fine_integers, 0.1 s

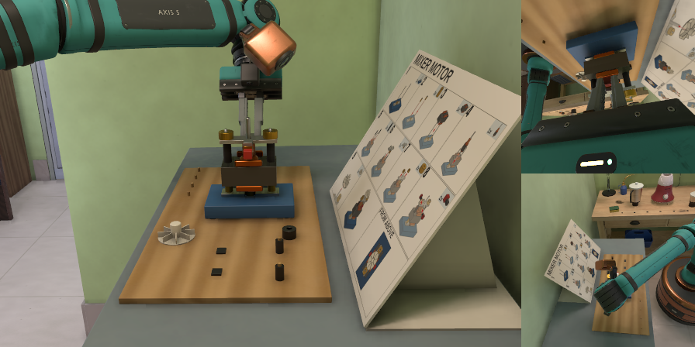R 721 356 134, -6 -61 -79, 99 -11 0, 13. Camera 690 -533 379, 5 94 -34, 100 -6 -3
72055,35586,13362,19532,17540,-6633,1274

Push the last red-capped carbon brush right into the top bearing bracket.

72033,35232,13298,19568,17387,-6686,2274
